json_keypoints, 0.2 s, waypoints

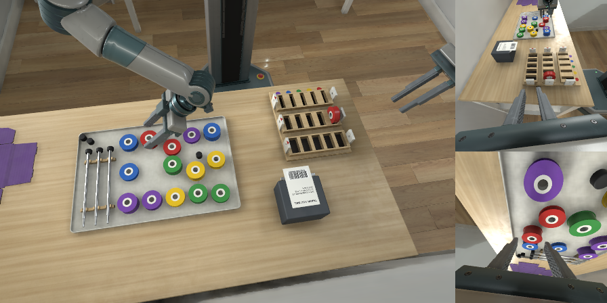R 575 -410 51, -4 -67 -74, 100 -6 0, 69. L 682 314 166, 9 -66 -74, -99 -12 -1, 28. Base. Camera 1021 -265 786, -42 10 -90, 20 98 2
{"right": {"points": [579.4, -329.5, 140.4, 530.4, -407.1, 51.2, 618.8, -412.3, 51.2]}, "left": {"points": [671.3, 393.5, 255.7, 657.7, 311.0, 166.3, 705.4, 316.9, 166.5]}, "base": [0.0, 0.0, 0.000]}

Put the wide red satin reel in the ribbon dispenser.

{"right": {"points": [580.2, -329.5, 118.4, 531.2, -407.1, 29.3, 619.6, -412.3, 29.2]}, "left": {"points": [671.4, 393.5, 255.5, 657.9, 311.0, 166.1, 705.5, 316.9, 166.4]}}
